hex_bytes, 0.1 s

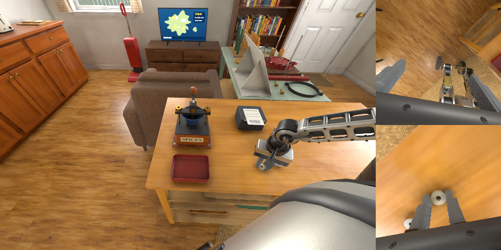R 302 532 289, 0 100 1, -90 0 44, 25. L -426 121 127, 0 100 0, 89 0 45, 110. Base. Head -27 46. Camera 548, 0 72 70, 100 0 0

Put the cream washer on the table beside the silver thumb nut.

800800800800800800D15800800800800800800000800800800800800
